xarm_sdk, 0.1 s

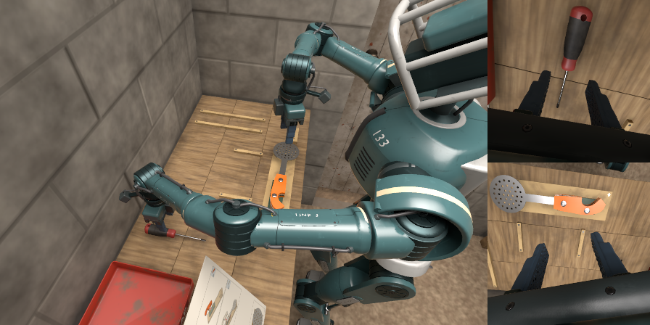R 335 -72 297, 0 0 -100, -45 89 0, 56. L 617 217 98, 0 -1 -100, 15 -99 1, 46. Base. Camera 251 572 878, 21 -63 -75, -94 -33 1
right.set_servo_cartesian([334.9, -72.0, 296.9, 179.7, 0.0, -153.3])
right.set_gripper_position(433)
left.set_servo_cartesian([616.7, 216.9, 98.3, 179.6, 0.2, 8.7])
left.set_gripper_position(358)
base.move(0.0, 0.0, 0.0)

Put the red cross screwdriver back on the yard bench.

finish()
